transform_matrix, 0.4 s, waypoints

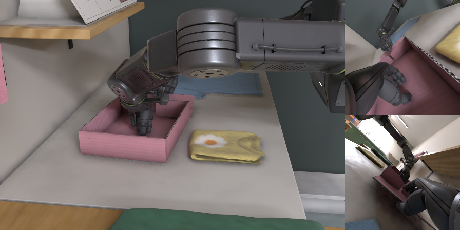R 508 -231 21, 8 54 -84, 11 83 55, 42, tips 15 35 101, 17 89 104, 4 90 105, -10 90 102, -24 88 85. L 525 15 16, 0 -6 -100, -1 100 -6, 28, tips 13 -19 104, 17 -60 105, 4 -60 105, -10 -60 103, -23 -62 91. Base. Camera 326 925 429, 13 -92 -37, -99 -14 -1
right matrix: -0.991 0.110 0.075 0.508 0.133 0.830 0.541 -0.231 -0.003 0.547 -0.837 0.021; gripper: 0.042; thumb: 0.015 0.035 0.101; index: 0.017 0.089 0.104; middle: 0.004 0.090 0.105; ring: -0.010 0.090 0.102; little: -0.024 0.088 0.085
left matrix: -1.000 -0.014 0.001 0.525 -0.014 0.998 -0.057 0.015 0.000 -0.057 -0.998 0.016; gripper: 0.028; thumb: 0.013 -0.019 0.104; index: 0.017 -0.060 0.105; middle: 0.004 -0.060 0.105; ring: -0.010 -0.060 0.103; little: -0.023 -0.062 0.091
base: 0.000 0.000 0.000

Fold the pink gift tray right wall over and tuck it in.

right matrix: -0.990 0.118 0.074 0.510 0.139 0.816 0.561 -0.220 0.006 0.566 -0.825 0.044; gripper: 0.052; thumb: 0.014 0.024 0.107
left matrix: -1.000 -0.012 -0.001 0.525 -0.012 0.998 -0.067 0.015 0.001 -0.067 -0.998 0.009; thumb: 0.012 -0.019 0.104; ring: -0.010 -0.060 0.102
